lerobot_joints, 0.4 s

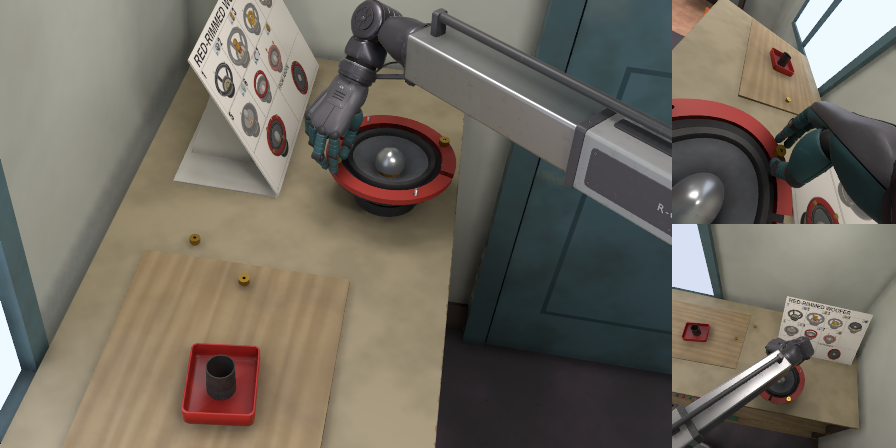R joints 28 85 300 35 -94 -104, 748 -255 115, 0 -1 -100, 25 97 -1, 23, tips 15 28 122, 24 66 123, 6 67 122, -9 31 78, -18 32 70. Torso joints 703. Base. Camera 383 818 1059, 23 -68 -70, -92 -37 7
{"j1.pos": 27.9, "j2.pos": 85.1, "j3.pos": 299.7, "j4.pos": 35.4, "j5.pos": -94.1, "j6.pos": -103.9, "grip.pos": 25, "thumb_x.pos": 14.9, "thumb_y.pos": 28.3, "thumb_z.pos": 121.7, "index_x.pos": 23.7, "index_y.pos": 66.4, "index_z.pos": 123.2, "middle_x.pos": 6.2, "middle_y.pos": 66.8, "middle_z.pos": 122.3, "ring_x.pos": -8.5, "ring_y.pos": 31.4, "ring_z.pos": 78.2, "little_x.pos": -18.2, "little_y.pos": 32.4, "little_z.pos": 70.1, "t1.pos": 703.4, "forward.pos": 0.0, "left.pos": 0.0, "turn_left.pos": 0.0}

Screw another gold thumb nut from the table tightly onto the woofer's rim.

{"j1.pos": 27.4, "j2.pos": 85.2, "j3.pos": 319.8, "j4.pos": 33.9, "j5.pos": -100.1, "j6.pos": -111.7, "grip.pos": 25, "thumb_x.pos": 15.0, "thumb_y.pos": 28.8, "thumb_z.pos": 121.7, "index_x.pos": 23.7, "index_y.pos": 64.8, "index_z.pos": 122.7, "middle_x.pos": 6.2, "middle_y.pos": 66.8, "middle_z.pos": 122.3, "ring_x.pos": -9.1, "ring_y.pos": 31.0, "ring_z.pos": 77.8, "little_x.pos": -17.9, "little_y.pos": 32.8, "little_z.pos": 70.2, "t1.pos": 703.4, "forward.pos": 0.1, "left.pos": 0.0, "turn_left.pos": 0.0}
